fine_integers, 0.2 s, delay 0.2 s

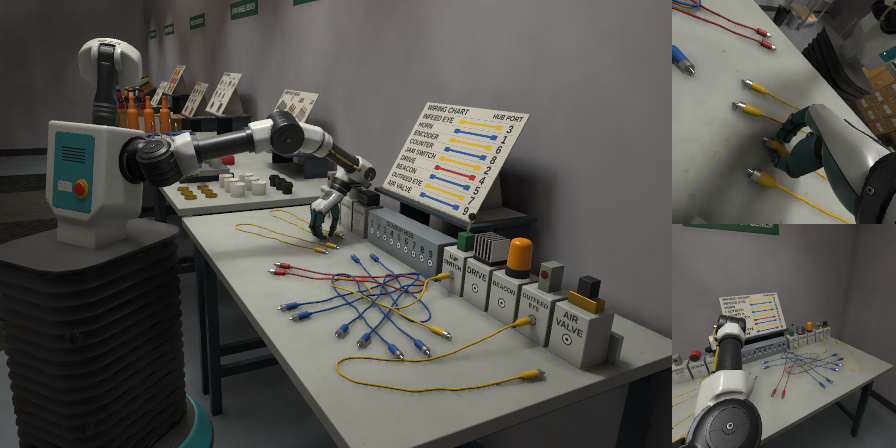R 441 -483 20, 0 0 -100, -87 49 0, 23, tips 16 28 124, 24 66 125, 7 66 125, -10 40 66, -21 39 60. Base. Camera -957 -1131 522, 88 38 -29, 41 -91 3
44121,-48302,1954,-15930,27075,84,2307,1554,2788,12387,2350,6588,12541,675,6604,12496,-955,4022,6572,-2094,3901,5962,0,0,0

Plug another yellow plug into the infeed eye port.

44172,-48290,1267,-15939,27046,28,2002,1563,3083,12388,2358,6361,12526,574,6504,12496,-959,4028,6529,-2144,3908,5901,25,6,2
